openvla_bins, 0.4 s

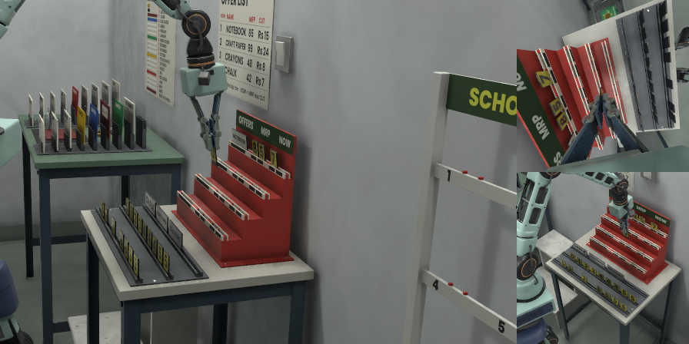R -111 -72 1641, 11 95 30, -92 21 -33, 3. Base. Camera 572, 5 -97 -24

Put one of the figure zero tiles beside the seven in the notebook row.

194 125 89 132 129 123 0 128 128 128
